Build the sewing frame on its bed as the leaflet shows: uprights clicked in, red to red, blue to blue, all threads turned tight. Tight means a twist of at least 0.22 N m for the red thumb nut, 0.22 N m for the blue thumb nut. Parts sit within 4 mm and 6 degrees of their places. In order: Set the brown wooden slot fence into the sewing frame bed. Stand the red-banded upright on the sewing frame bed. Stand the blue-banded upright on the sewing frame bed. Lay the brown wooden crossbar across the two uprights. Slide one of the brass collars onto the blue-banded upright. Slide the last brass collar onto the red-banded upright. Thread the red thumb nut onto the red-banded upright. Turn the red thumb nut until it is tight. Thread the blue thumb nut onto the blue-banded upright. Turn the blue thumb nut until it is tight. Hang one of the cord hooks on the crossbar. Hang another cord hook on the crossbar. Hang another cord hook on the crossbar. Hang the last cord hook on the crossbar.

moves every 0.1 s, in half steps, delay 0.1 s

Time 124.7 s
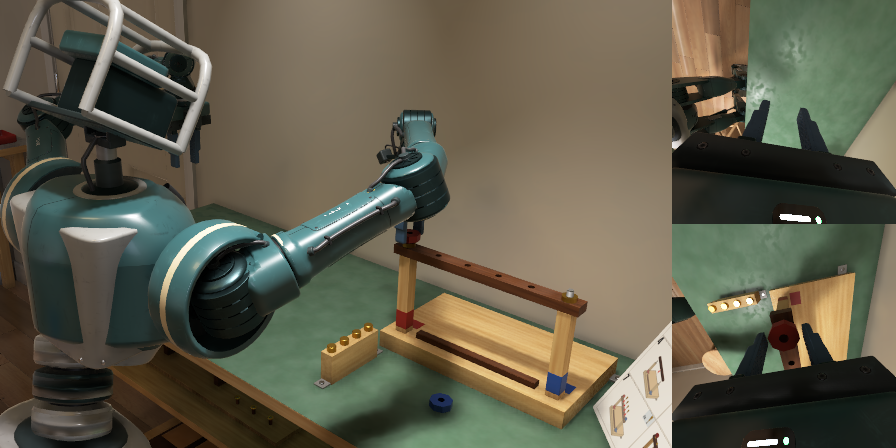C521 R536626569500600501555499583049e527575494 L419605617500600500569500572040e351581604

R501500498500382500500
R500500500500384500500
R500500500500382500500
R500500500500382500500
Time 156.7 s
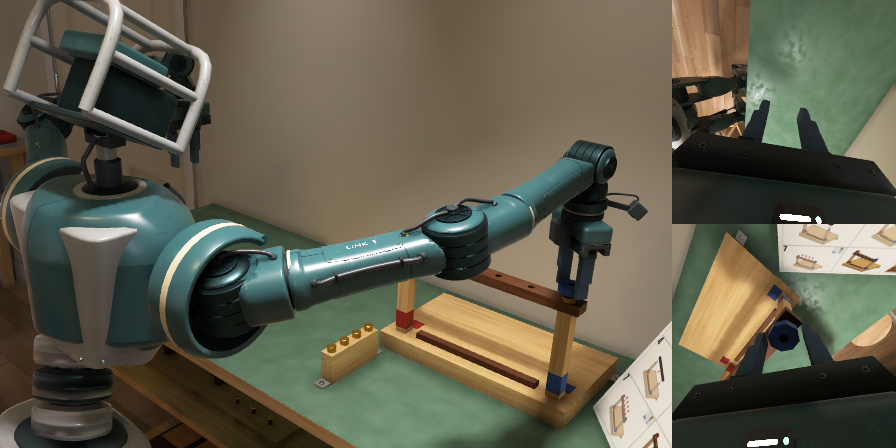C521 R598626514501600500519500402049e539585468 L419605617500600500569500572040e351580604

R500500500
R500500500500500500460
R500500500500500500460
R500500500500510500460
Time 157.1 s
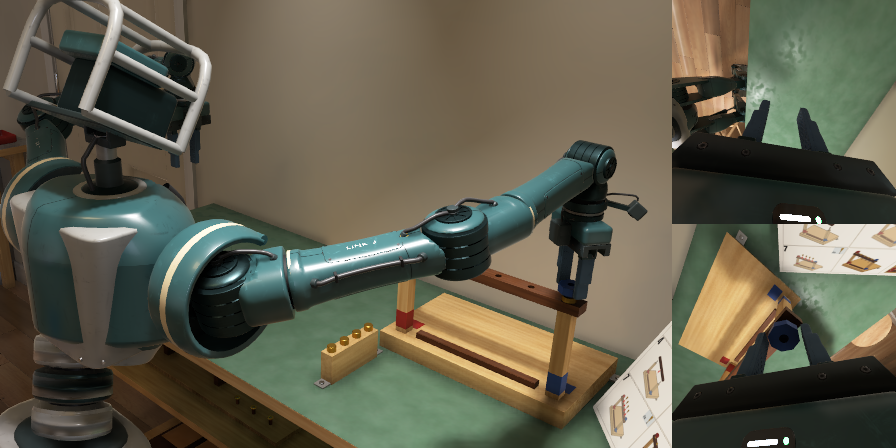C521 R598626514501600500519500402042e539585468 L419605617500600500569500572040e351581604

R500500500500548500461
R500500500500590500500
R500500500500612500500
R500500500500616500500
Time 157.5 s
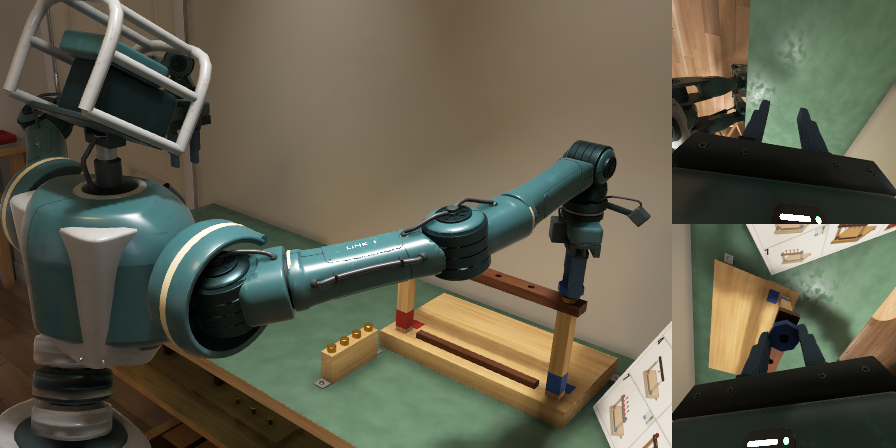C521 R598626514501600500475500403038e539585468 L419605617500600500569500572040e351581604

R500500500500616500500
R500500500503616500500
R500500500503616500500e501492498
R500500503503616500500
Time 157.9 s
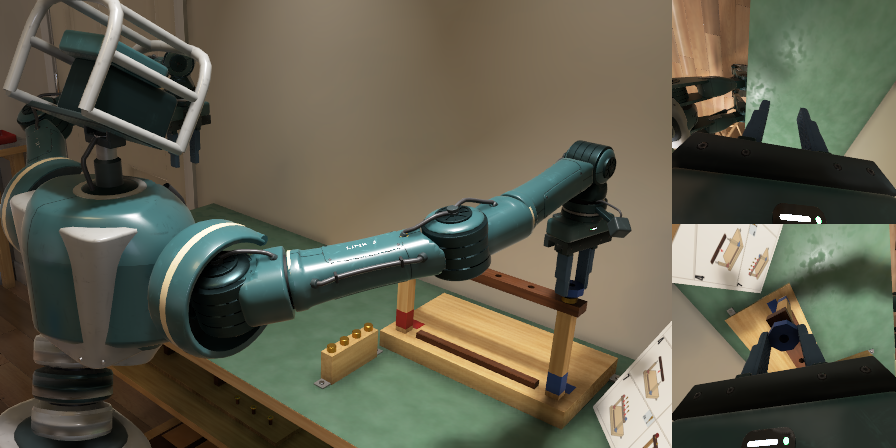C521 R598626513501600500411501454038e539586468 L419605617500600500569500572040e351581604

R500500503501616498500
R502500501501616498500
R502500501503616500500
R502500501501614498500
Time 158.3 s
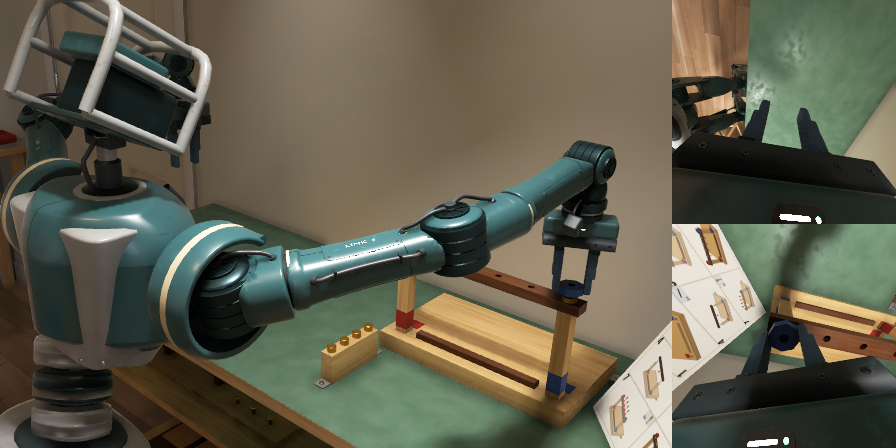C521 R598626513501600499407501536038e539585469 L419605617500600500569500572040e351581604

R502500501501616498500
R502500501501616498500
R502500501501616498500
R502500501502616497500
